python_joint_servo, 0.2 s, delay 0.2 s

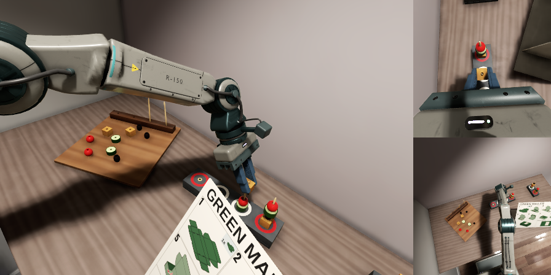R joints 17 62 -2 51 -31 59 -98, 728 -318 125, 4 -50 -86, -100 -8 0, 23. Torso joints 586. Base. Camera 363 -480 547, 61 51 -61, 68 -72 8
arm.servo_j([0.291, 1.085, -0.032, 0.887, -0.540, 1.026, -1.704])
arm.gripper.move(0.023)
torso.move(0.586)
base.move(0.000, 0.000, 0.000)

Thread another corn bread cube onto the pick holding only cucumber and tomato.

arm.servo_j([0.289, 1.107, -0.035, 0.891, -0.543, 1.006, -1.691])
arm.gripper.move(0.021)
